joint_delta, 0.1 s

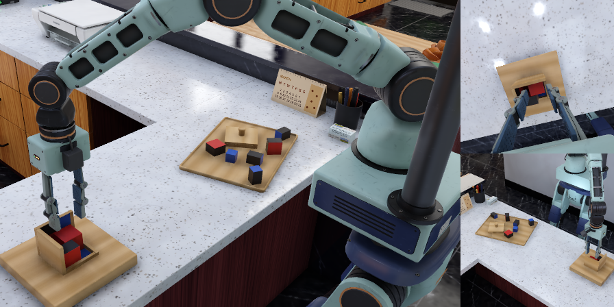R joints -46 60 -5 67 6 53 39, 488 431 121, -1 1 -100, 1 -100 -1, 46. Torso joints 412. Base. Camera -278 881 793, 53 -67 -52, -75 -65 7

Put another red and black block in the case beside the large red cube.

R518454500567498483480500 B500500500
